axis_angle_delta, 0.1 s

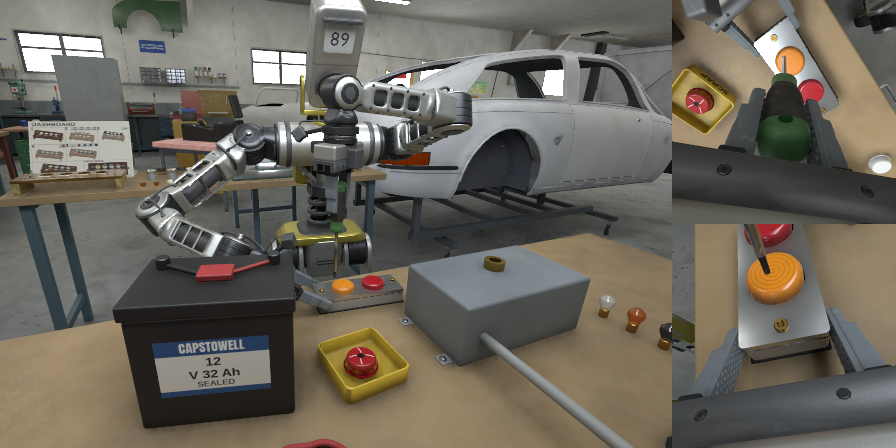R 417 -92 27, -4 84 -54, 100 5 0, 71. L 414 -56 228, 1 -1 -100, -71 70 -1, 34. Base. Camera 1065 -221 426, -91 23 -34, 23 97 2

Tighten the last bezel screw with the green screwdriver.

right position: -0.1 0.0 0.0; rotation: -0.24 -0.01 0.97 0.5; gripper: 5.9
left position: -0.3 1.8 0.2; rotation: 0.00 0.00 1.00 27.3; gripper: 0.1
base: 0.0 0.0 0.0
